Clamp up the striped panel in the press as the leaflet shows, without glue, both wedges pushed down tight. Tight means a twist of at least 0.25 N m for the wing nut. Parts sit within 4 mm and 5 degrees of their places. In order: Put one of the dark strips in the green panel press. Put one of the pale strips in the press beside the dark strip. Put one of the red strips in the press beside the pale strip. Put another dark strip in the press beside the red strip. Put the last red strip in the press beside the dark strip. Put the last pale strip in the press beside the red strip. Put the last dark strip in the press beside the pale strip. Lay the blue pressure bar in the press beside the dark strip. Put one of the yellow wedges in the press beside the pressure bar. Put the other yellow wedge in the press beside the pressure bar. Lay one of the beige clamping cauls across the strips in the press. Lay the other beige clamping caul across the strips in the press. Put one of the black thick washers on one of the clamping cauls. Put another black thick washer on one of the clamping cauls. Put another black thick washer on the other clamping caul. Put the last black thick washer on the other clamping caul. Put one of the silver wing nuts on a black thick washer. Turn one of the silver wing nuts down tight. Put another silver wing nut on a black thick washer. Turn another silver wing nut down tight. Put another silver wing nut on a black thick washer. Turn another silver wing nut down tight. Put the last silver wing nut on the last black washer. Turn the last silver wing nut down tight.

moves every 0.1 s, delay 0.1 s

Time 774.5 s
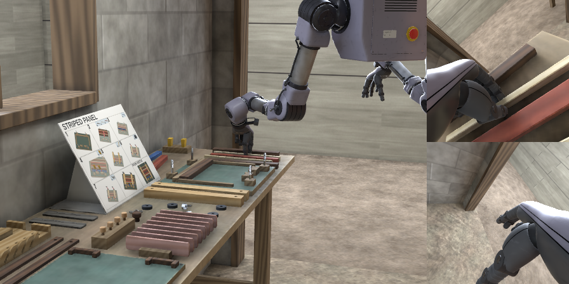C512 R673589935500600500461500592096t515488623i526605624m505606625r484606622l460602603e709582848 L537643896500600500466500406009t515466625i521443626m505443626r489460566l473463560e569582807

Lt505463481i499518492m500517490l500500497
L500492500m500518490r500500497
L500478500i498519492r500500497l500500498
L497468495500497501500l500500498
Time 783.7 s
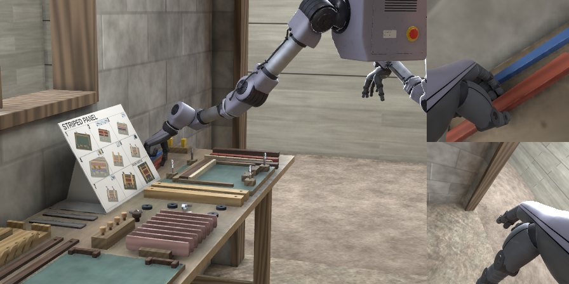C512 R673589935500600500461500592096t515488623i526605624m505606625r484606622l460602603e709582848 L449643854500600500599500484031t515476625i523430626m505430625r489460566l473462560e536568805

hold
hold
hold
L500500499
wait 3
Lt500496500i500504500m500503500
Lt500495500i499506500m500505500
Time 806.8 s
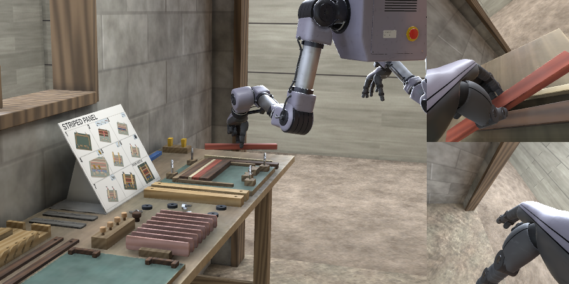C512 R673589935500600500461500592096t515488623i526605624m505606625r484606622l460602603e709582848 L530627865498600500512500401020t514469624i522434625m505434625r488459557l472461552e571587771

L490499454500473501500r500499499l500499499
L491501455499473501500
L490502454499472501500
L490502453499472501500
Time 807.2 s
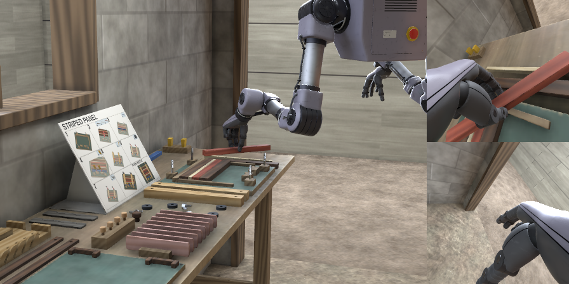C512 R673589935500600500461500592096t515488623i526605624m505606625r484606622l460602603e709582848 L525627845498600499551500414020t514469624i522434625m505434625r488458556l472460551e575583752

L490503454499473501500
L490503454499473501500
L491503456499474500500
L491504458499475500500
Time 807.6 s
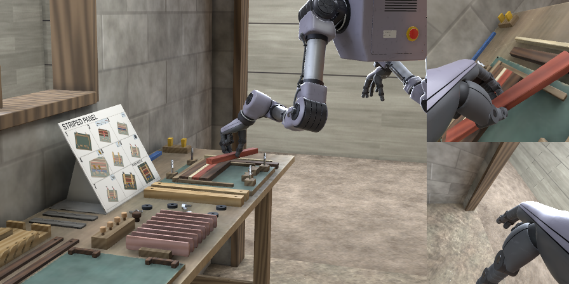C512 R673589935500600500461500592096t515488623i526605624m505606625r484606622l460602603e709582848 L521627824498600497582500442020t514469624i522434625m505434625r488458556l472460551e575577736

L492507467499480501500
L496513480499488501500
L499513491499494500500
L500507497
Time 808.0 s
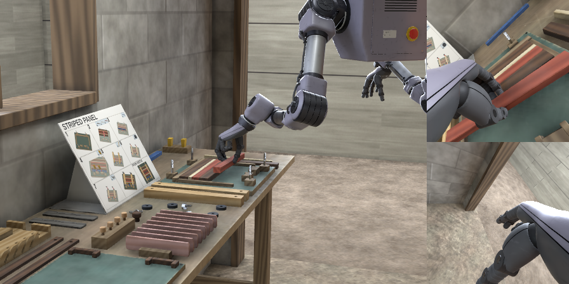C512 R673589935500600500461500592096t515488623i526605624m505606625r484606622l460602603e709582848 L518631810498600496595501468020t514469624i522434625m505434625r488458556l472460551e574572729

hold
L499500500
hold
L500502500t506466485i498518494r500499500
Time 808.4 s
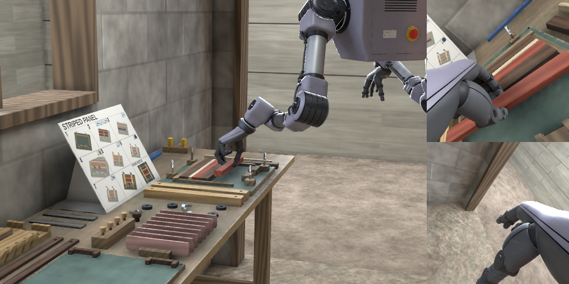C512 R673589935500600500461500592096t515488623i526605624m505606625r484606622l460602603e709582848 L518632809498600496595500470020t514469624i522434625m505434625r488458556l472460551e575572729

L501507500
L502510501499500500500
L502509502
L502506503500500499500
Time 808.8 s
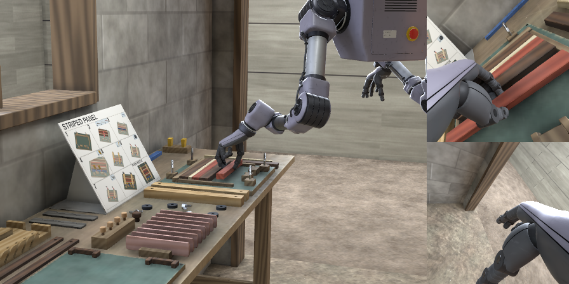C512 R673589935500600500462500592096t515488623i526605624m505606625r484606622l460602603e709582848 L518635810498600495595500470020t516469624i522434625m505435625r488457556l472460551e576573730

L501505503501500499500
L500504502502500499500
L500504501504500499500
L500504500
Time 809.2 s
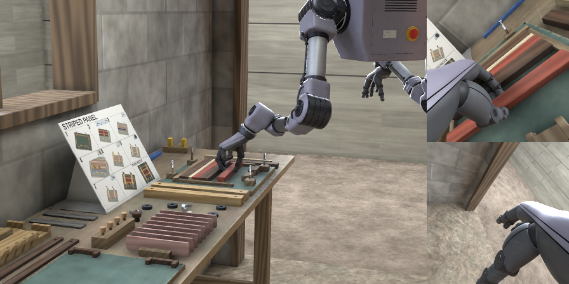C512 R673589935500600500461500592096t515488623i526605624m505606625r484606622l460602603e709582848 L519638810500600497595499470020t516469624i522434625m505435625r488457556l472460551e577574732

hold
L501500501
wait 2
Lt502482494i499510497m500509496
L501500501501500501500t499500500i500501500m500501500
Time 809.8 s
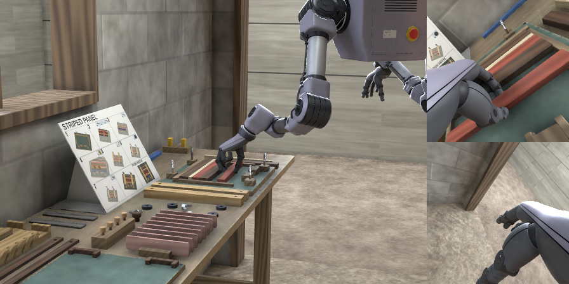C512 R673589935500600500461500592096t515488623i526605624m505606625r484606622l460602603e709582848 L519639810500600499595500470020t516469624i522434625m505435625r488457556l472460551e577573731

L502498500503500507500t500501500i500499500m500499500
L503496499505500515500
L504496498506500518500t501499500i500499500m500499500
L503497498506500517500t500500499i500499500m500499500
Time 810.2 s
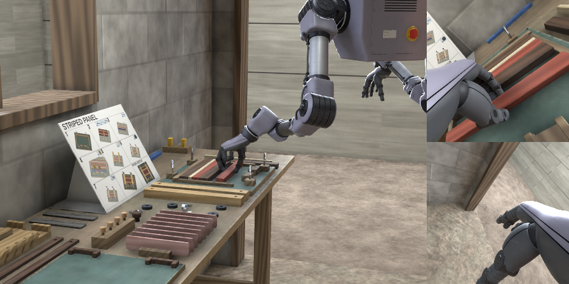C512 R673589935500600500462500592096t515488623i526605624m505606625r484606622l460602603e709582848 L519638810489599503595512470024t515472625i522433625m505433625r488457556l472460551e582573730

L496499500504501511500t500504500i500495500m500495500
L488500503t500507500i501494500r500502504l500501504
L483500505i500496500m500497500r500503506l501503505
L484500505t500503500i500499500r500503507l501502506
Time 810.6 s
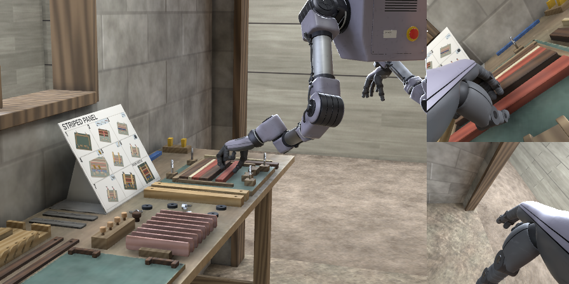C512 R673589935500600500462500592096t515488623i526605624m505606625r484606622l460602603e709582848 L517637811473596508591528471031t515475624i523429625m505429625r488457557l472460551e585573729

L488500504i500502500r500501506l500501505
L492500502r500500504
L495500502i500501500l500500502
L499499501r500500501l500500501
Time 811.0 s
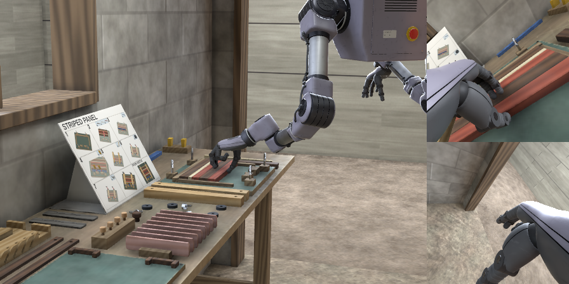C512 R673589935500600500461500592096t515488623i526605624m505606625r484606622l460602603e709582848 L511637812473596508591528471035t515479625i523429625m505428625r489460565l473462558e579573730

L503496499t500497500
L506494498
L506496498
hold
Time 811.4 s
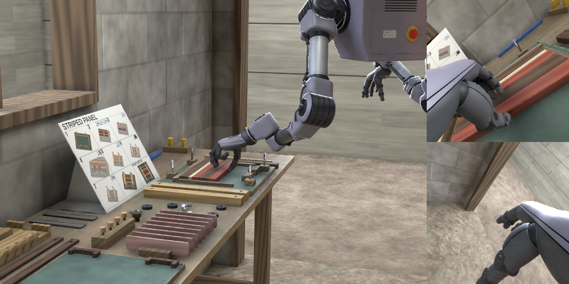C512 R673589935500600500461500592096t515488623i526605624m505606625r484606622l460602603e709582848 L512635812473596508591528471034t515478625i523429625m505428625r489460566l473462559e580573729

L500500500
Lt500501500
L500498501t500498500i500501500m500502500
L502490507500505499500t500494500i500505500m500505500
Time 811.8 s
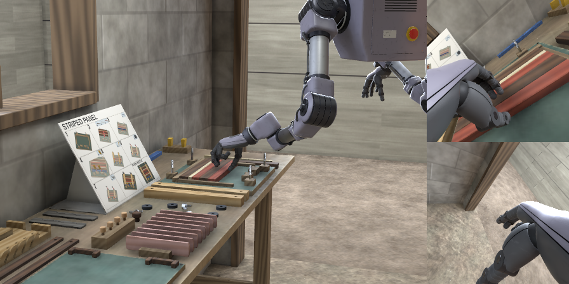C512 R673589935500600500461500592096t515488623i526605624m505606625r484606622l460602603e709582848 L513635812473596508591528471033t515477625i523429625m505428625r489460566l473462559e581573729

L504482516499512498500m500505500
L506485532497523497500t500495500i500505500m500505500
L509492546496533496500t500496500i500505500m500505500
L510496553496537495500t500491497i500504499m500504498
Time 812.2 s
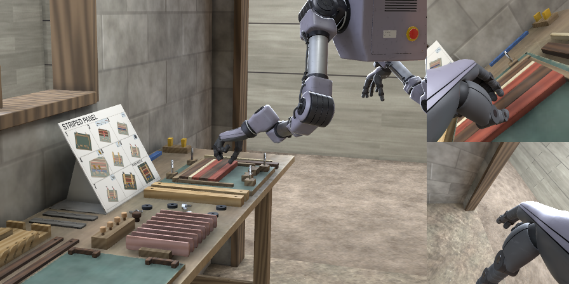C512 R673589934500600500461500592096t515488623i526605624m505606625r484606622l460602603e709582848 L515630819478597511585525453023t515472625i522434625m505434625r489460566l473462559e578573729

L510497554495537495500t500499500i500501500m500501500
L511497555494538495500i500501500m500501500
L511498555494538496500m500500501
L511500555494539497500
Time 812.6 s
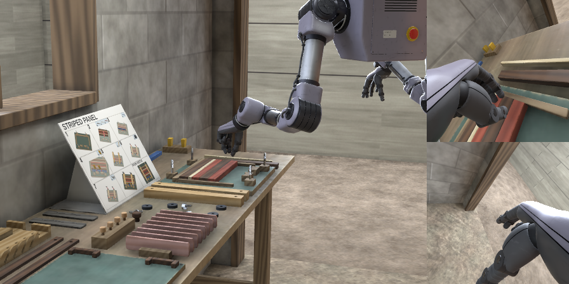C512 R673589935500600500462500592096t515488623i526605624m505606625r484606622l460602603e709582848 L520629843491599512548514413016t515468624i522436625m505437625r489460566l473462559e570579743

L512502555494539498500
L512502553494536498500
L511502547494532498500
L508504536495526499500
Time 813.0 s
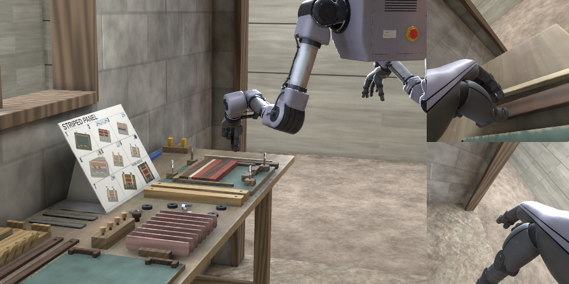C512 R673589935500600500462500592096t515488623i526605624m505606625r484606622l460602603e709582848 L525630866498600505494505400017t515469625i522437625m505437625r489460566l473462559e561585769

L505504524497517500500
L503503511498508500500
L502501504500503499500
hold
